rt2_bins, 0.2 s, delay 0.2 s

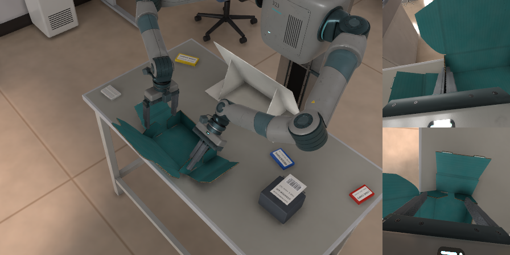R 630 -164 90, 9 0 -100, -100 3 -9, 122. L 677 72 52, 70 -2 -72, -2 -100 0, 2. Base. Camera 1270 760 1285, -44 -50 -75, -76 65 1

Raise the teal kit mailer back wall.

0 128 128 128 128 128 128 12 128 128 128 128 128 128 184 128 128 128
